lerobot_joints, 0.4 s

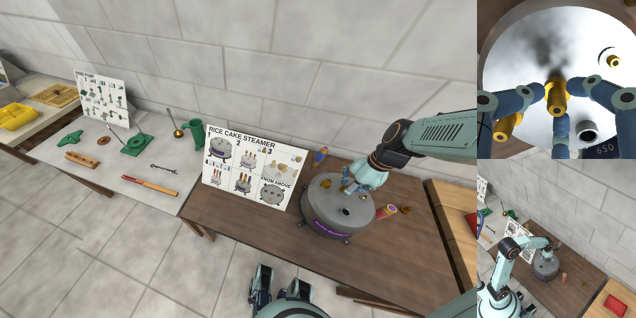R joints 7 12 111 2 48 144, 413 -48 207, -1 0 -100, -88 -48 0, 30, tips 0 -22 145, 23 7 145, -17 16 146. Torso joints 225. Base. Camera 45 235 723, 56 20 -81, 34 -94 0
{"j1.pos": 6.7, "j2.pos": 11.5, "j3.pos": 111.1, "j4.pos": 1.7, "j5.pos": 48.0, "j6.pos": 143.7, "grip.pos": 21, "thumb_x.pos": 0.0, "thumb_y.pos": -21.5, "thumb_z.pos": 145.2, "index_x.pos": 22.6, "index_y.pos": 6.6, "index_z.pos": 145.3, "middle_x.pos": -17.5, "middle_y.pos": 16.4, "middle_z.pos": 145.7, "t1.pos": 225.0, "forward.pos": 0.0, "left.pos": 0.0, "turn_left.pos": 0.0}

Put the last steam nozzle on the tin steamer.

{"j1.pos": 14.0, "j2.pos": 6.5, "j3.pos": 110.9, "j4.pos": 2.9, "j5.pos": 43.9, "j6.pos": 120.3, "grip.pos": 26, "thumb_x.pos": 0.0, "thumb_y.pos": -26.2, "thumb_z.pos": 146.3, "index_x.pos": 23.7, "index_y.pos": 12.1, "index_z.pos": 146.5, "middle_x.pos": -22.0, "middle_y.pos": 14.1, "middle_z.pos": 146.8, "t1.pos": 225.0, "forward.pos": -0.1, "left.pos": 0.1, "turn_left.pos": 0.0}
